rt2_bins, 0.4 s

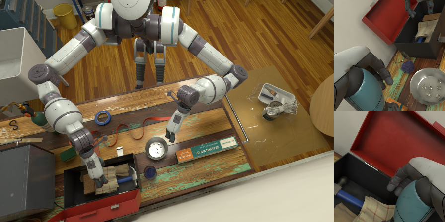R 923 -107 173, 6 2 -100, 94 33 6, 70, tips 21 13 153, 30 103 154, 6 103 154. L 684 254 241, 6 2 -100, -94 34 -5, 39, tips 21 -28 153, 30 -88 154, 6 -88 155. Base. Camera 1024 244 1192, -44 -4 -90, -9 100 0

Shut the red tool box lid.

0 124 123 151 133 115 128 104 128 128 128 128 128 128 128 128 128 128 128 128 128 128 128 171 128 128 128 128 128 128 128 128 128 128 128 128
